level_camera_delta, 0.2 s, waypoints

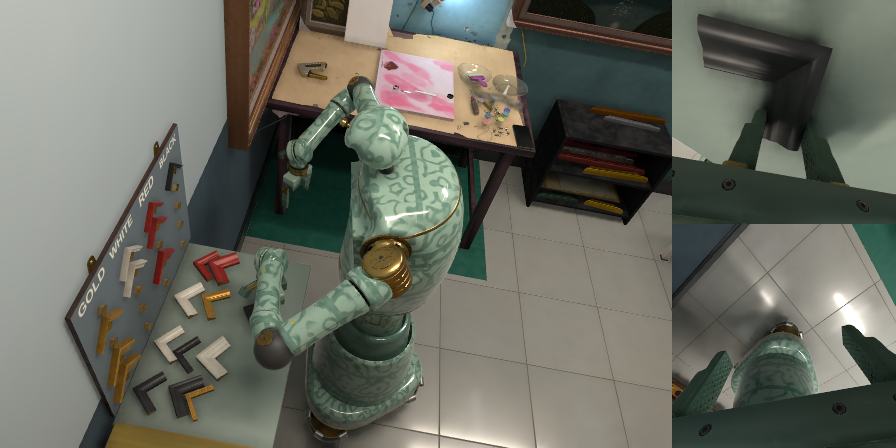R 27 1397 1377, 0 100 -1, 56 0 83, 110. L -28 1374 891, 0 100 0, -41 0 91, 35. Base. Camera 1389, 9 74 67, 99 -12 0

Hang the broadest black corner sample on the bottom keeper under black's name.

R500500500 L499487500501500502465
